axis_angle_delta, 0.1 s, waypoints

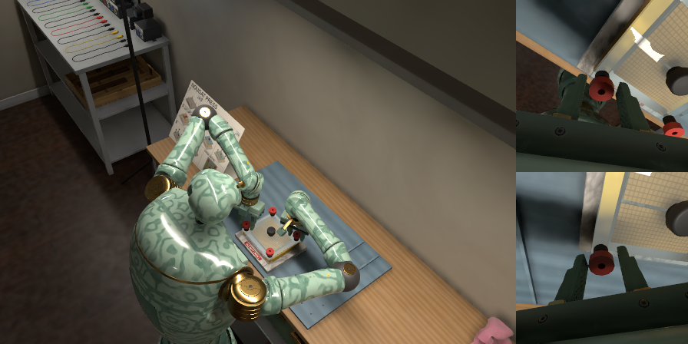R 447 -37 959, 13 6 -99, -41 91 0, 39. L 324 109 962, -12 -5 -99, 40 -91 0, 39. Base. Camera -317 -775 2354, 43 55 -71, 80 -59 2

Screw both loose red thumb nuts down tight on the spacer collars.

right position: 0.0 0.0 -0.1; rotation: -0.45 0.89 0.00 3.0
left position: -0.1 0.0 -0.3; rotation: 0.46 -0.89 0.01 2.9
base: 0.0 0.0 0.0
